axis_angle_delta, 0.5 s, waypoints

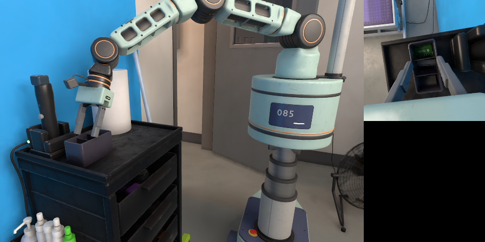R 670 -496 917, 46 2 -89, 4 -100 0, 50. Camera 1071 -26 1118, -87 -41 -28, -42 91 0

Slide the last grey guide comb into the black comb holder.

position: -0.2 -0.2 0.0
